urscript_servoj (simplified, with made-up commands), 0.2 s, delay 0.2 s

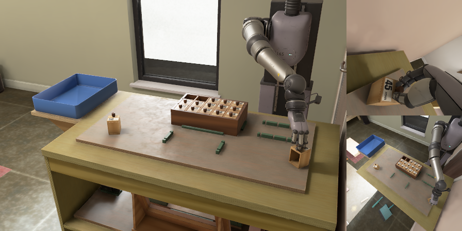R joints 93 -10 64 35 -85 -44 31, 659 133 91, 0 0 -100, 94 35 0, 10, tips 13 26 105, 21 48 106, 6 49 105, -8 34 55. Torso joints 766. Base. Camera 1714 164 721, -81 -37 -46, -40 92 -3
servoj([1.6203, -0.1756, 1.1156, 0.6166, -1.4837, -0.7715, 0.5478])
rq_move(224)
set_thumb([0.013, 0.026, 0.105])
set_index([0.021, 0.048, 0.106])
set_middle([0.006, 0.049, 0.105])
set_ring([-0.008, 0.034, 0.055])
set_torso([0.766])
set_base([0.000, 0.000, 0.0000])

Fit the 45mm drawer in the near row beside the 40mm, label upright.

servoj([1.6415, -0.1704, 1.1198, 0.6319, -1.4758, -0.7872, 0.5507])
rq_move(255)
set_thumb([0.015, 0.046, 0.097])
set_index([0.019, 0.040, 0.102])
set_middle([0.005, 0.040, 0.101])
set_ring([-0.008, 0.034, 0.052])
